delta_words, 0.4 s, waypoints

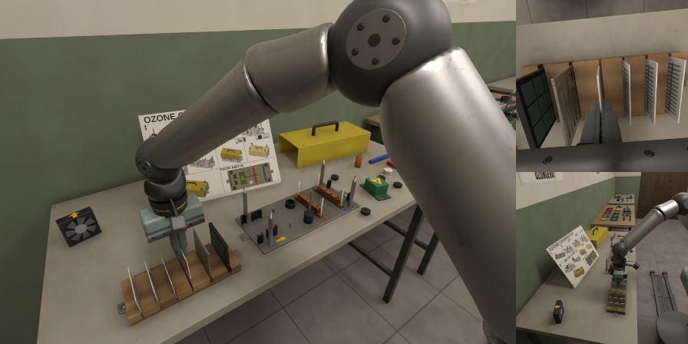R -171 426 394, 0 100 -1, -85 0 -53, 1. Base. Camera 511, -1 51 86, 100 1 0

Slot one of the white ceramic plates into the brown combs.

R right 39 up 86 away 36 cw 10 close 1 B500500500
